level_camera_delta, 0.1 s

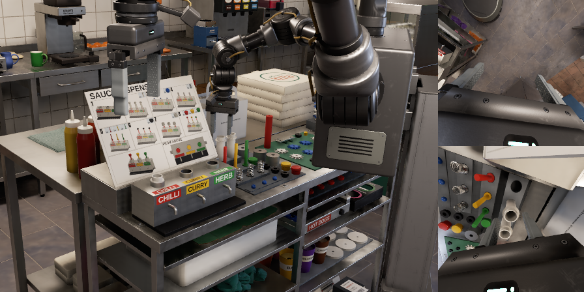R 29 607 1824, 0 100 0, -96 0 28, 49. L -123 223 825, 0 100 0, -30 0 -95, 110. Base. Camera 746, 1 34 94, 100 -3 0

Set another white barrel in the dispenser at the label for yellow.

R500514501500500500500 L500500500 B500500500
